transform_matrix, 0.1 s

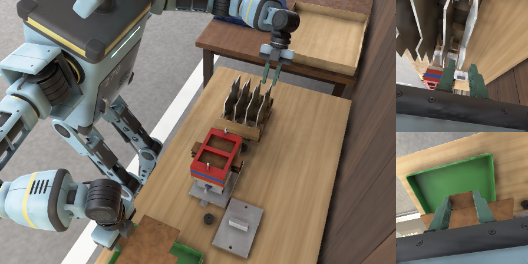R 382 -484 167, -1 0 -100, 3 100 0, 39. L 577 208 199, 0 -53 -85, 100 -1 0, 24. Base. Camera 714 -720 1005, -27 59 -77, 92 39 -2
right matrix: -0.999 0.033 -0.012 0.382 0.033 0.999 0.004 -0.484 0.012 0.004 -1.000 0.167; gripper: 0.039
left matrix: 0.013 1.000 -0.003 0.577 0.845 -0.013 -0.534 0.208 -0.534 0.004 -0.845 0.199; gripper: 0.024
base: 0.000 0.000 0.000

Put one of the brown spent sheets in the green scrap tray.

right matrix: -0.999 0.033 -0.010 0.377 0.033 0.999 -0.001 -0.510 0.010 -0.001 -1.000 0.119; gripper: 0.031
left matrix: 0.013 1.000 -0.004 0.577 0.845 -0.013 -0.534 0.208 -0.534 0.004 -0.845 0.199
